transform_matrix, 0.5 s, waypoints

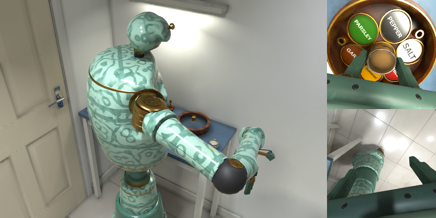R 386 -277 224, 0 0 -100, 0 -100 0, 110. L 90 395 40, 0 1 -100, 100 -1 0, 59. Base. Camera -61 -974 1051, 15 82 -55, 99 -16 3
right matrix: 1.000 0.000 -0.001 0.386 0.000 -1.000 0.000 -0.277 -0.001 0.000 -1.000 0.224; gripper: 0.110
left matrix: 0.014 1.000 -0.001 0.090 1.000 -0.014 0.010 0.395 0.010 -0.001 -1.000 0.040; gripper: 0.059
base: 0.000 0.000 0.000

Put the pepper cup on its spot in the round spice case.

right matrix: 1.000 0.000 0.000 0.386 0.000 -1.000 0.000 -0.277 0.000 0.000 -1.000 0.224
left matrix: -0.034 0.999 0.000 0.081 0.999 0.034 0.011 0.412 0.011 0.000 -1.000 0.074
